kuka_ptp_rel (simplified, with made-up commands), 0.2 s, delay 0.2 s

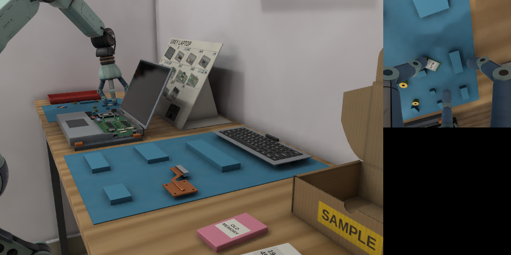R joints -36 37 82 -18 54 93, 466 315 21, 9 -11 -99, 68 -72 14, 74, tips 0 -45 147, 39 22 147, -39 22 147. Torso joints 210. Base. Camera 100 -1183 345, 41 87 -28, 90 -43 -2

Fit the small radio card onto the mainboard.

PTP_REL {A1 -0.20, A2 0.67, A3 -1.18, A4 0.09, A5 0.56, A6 0.01}
GRIP(72.8)
